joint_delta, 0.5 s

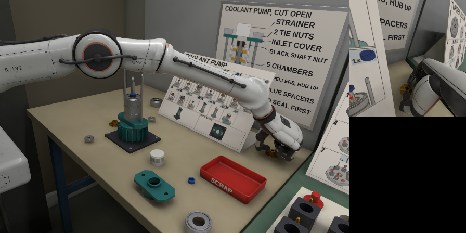R joints 35 71 38 -5 35 14, 836 -476 9, 26 18 -95, 58 -81 0, 13, tips 25 42 154, 24 92 157, 9 61 105, -14 57 94, -30 55 84. Torso joints 437. Base. Camera 46 -711 457, 68 61 -41, 69 -72 7

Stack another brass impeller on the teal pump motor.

R500500500500499500490t500505500i501490499m500500500r500500500l500500500 B500500500
